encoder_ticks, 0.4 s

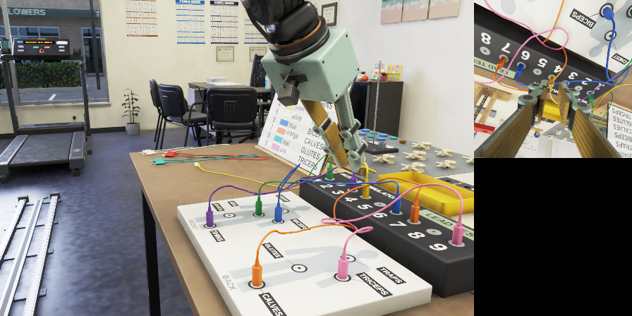R joints 41 54 85 58 37 -108, 888 -523 936, 55 19 -82, -34 94 -1, 21. Torso joints 164. Base. Camera 454 -1122 1117, 33 91 -25, 94 -34 0
2516,2662,3017,2705,2464,821,21,164,0,0,2048

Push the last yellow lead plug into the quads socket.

2499,2607,3081,2635,2464,963,21,164,0,0,2048
